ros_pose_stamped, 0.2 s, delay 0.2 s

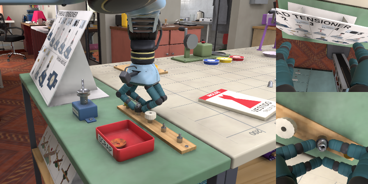R 554 -83 11, 0 0 -100, -34 94 0, 18, tips 18 -17 109, 19 17 109, -19 7 109, -19 -7 109. L 498 312 329, 0 0 -100, 0 -100 0, 112, tips 19 66 131, 19 -66 131, -19 -66 131, -19 66 131. Camera 151 -556 272, 60 73 -32, 77 -63 0
right_pose: {position: {x: 0.5542, y: -0.0828, z: 0.0105}, orientation: {x: -0.171, y: 0.985, z: -0.001, w: 0.001}}
right_gripper: {position: 0.0176}
right_thumb: {thumb_x: 0.0185, thumb_y: -0.0166, thumb_z: 0.1088}
right_index: {index_x: 0.0186, index_y: 0.0172, index_z: 0.1090}
right_middle: {middle_x: -0.0186, middle_y: 0.0071, middle_z: 0.1087}
right_ring: {ring_x: -0.0186, ring_y: -0.0071, ring_z: 0.1087}
left_pose: {position: {x: 0.4985, y: 0.3125, z: 0.3294}, orientation: {x: 1.000, y: 0.000, z: -0.001, w: 0.001}}
left_gripper: {position: 0.1117}
left_thumb: {thumb_x: 0.0186, thumb_y: 0.0661, thumb_z: 0.1310}
left_index: {index_x: 0.0186, index_y: -0.0661, index_z: 0.1310}
left_middle: {middle_x: -0.0186, middle_y: -0.0661, middle_z: 0.1310}
left_ring: {ring_x: -0.0186, ring_y: 0.0661, ring_z: 0.1310}

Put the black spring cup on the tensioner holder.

right_pose: {position: {x: 0.5537, y: -0.0831, z: 0.0168}, orientation: {x: -0.171, y: 0.985, z: 0.000, w: 0.001}}
right_gripper: {position: 0.0016}
right_thumb: {thumb_x: 0.0185, thumb_y: -0.0132, thumb_z: 0.1076}
right_index: {index_x: 0.0186, index_y: 0.0132, index_z: 0.1065}
right_middle: {middle_x: -0.0186, middle_y: 0.0041, middle_z: 0.1067}
right_ring: {ring_x: -0.0186, ring_y: -0.0041, ring_z: 0.1067}
left_pose: {position: {x: 0.4986, y: 0.3124, z: 0.3294}, orientation: {x: 1.000, y: 0.001, z: -0.001, w: 0.001}}
